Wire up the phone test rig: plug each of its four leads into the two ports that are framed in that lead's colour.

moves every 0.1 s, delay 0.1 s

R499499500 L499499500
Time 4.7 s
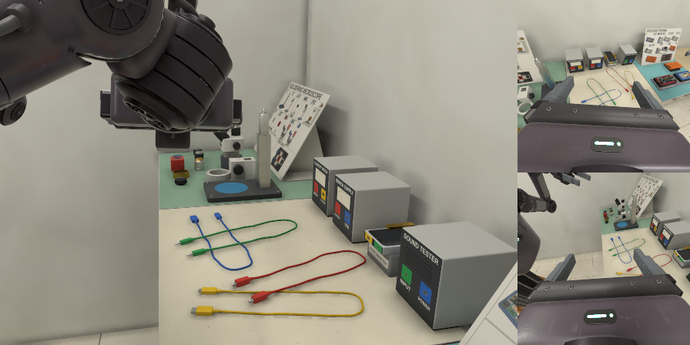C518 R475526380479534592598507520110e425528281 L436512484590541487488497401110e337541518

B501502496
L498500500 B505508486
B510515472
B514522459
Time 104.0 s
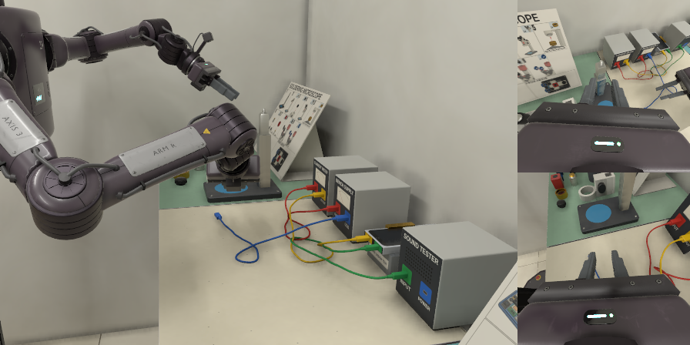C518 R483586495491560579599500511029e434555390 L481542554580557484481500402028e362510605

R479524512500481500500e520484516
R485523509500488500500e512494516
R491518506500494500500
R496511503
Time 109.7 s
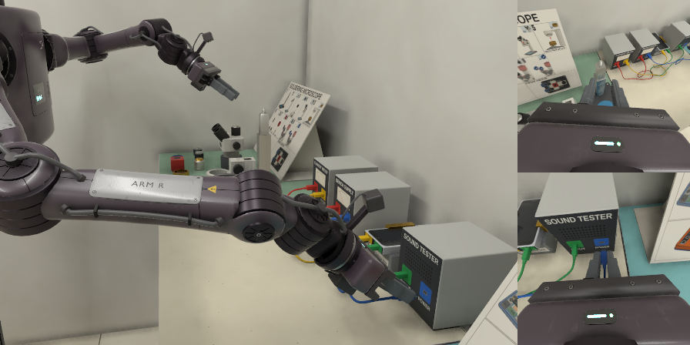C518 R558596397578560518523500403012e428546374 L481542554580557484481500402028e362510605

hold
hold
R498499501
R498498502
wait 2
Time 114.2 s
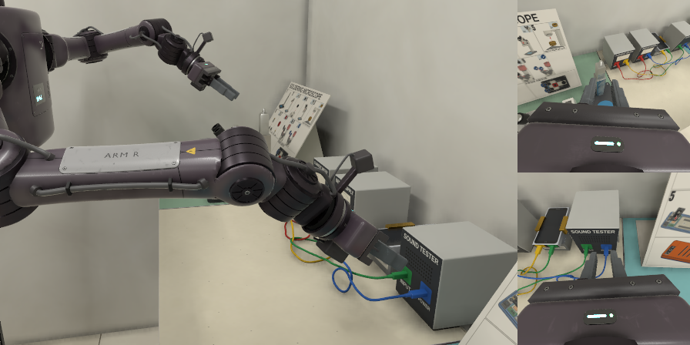C518 R550578396575559530537500407025e423539365 L481542554580557484480500402028e362510605

R462462493501478499540
R467467494501482499540
R474475495501488500540
R482482497501493500540
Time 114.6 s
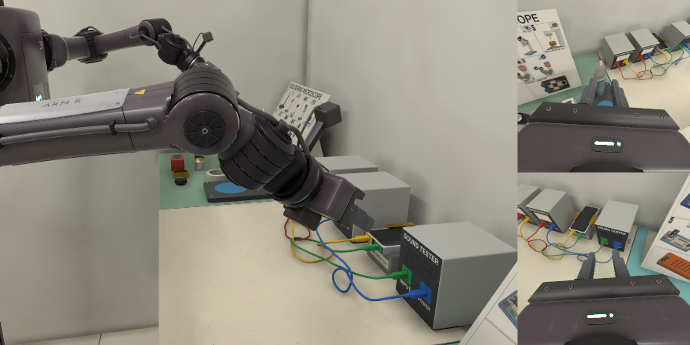C518 R534562392563558552564499423039e415527356 L481542554580557484481500402028e362510605

R489489499500497500527
R494496500
hold
hold
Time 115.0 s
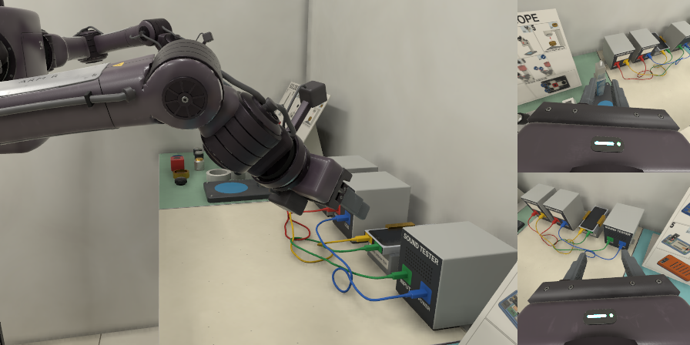C518 R529557391560558556568500427065e412523354 L481542554580557484481500402028e362510605

hold
hold
hold
hold
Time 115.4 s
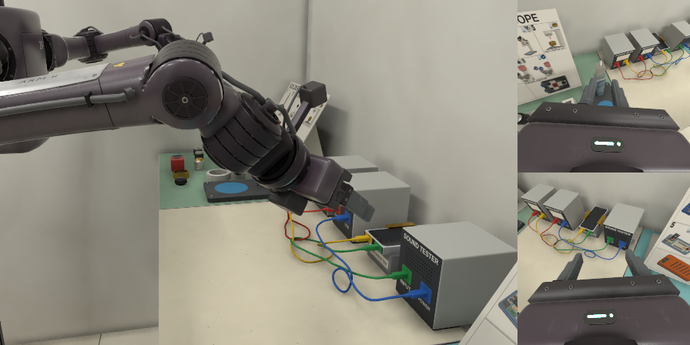C518 R529557391560558556568500427080e412523354 L481542554580557484480500402028e362510605

hold
hold
hold
hold
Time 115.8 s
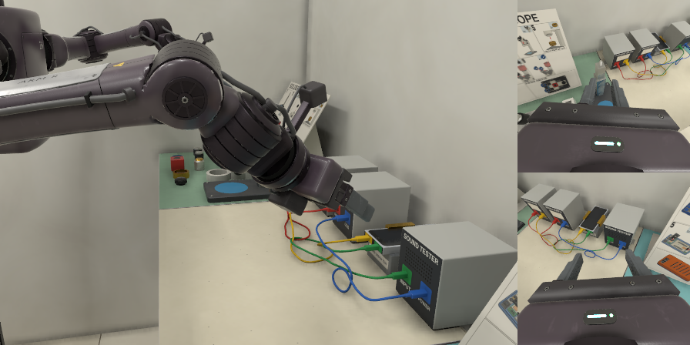C518 R529557391560558556568500427080e412523354 L481542554580557484480500402028e362510605

hold
hold
hold
hold
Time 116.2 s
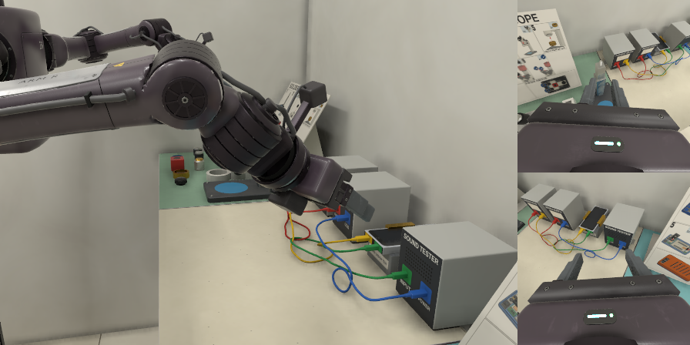C518 R529557391560558556568500427080e412523354 L481542554580557484480500402028e362510605

done
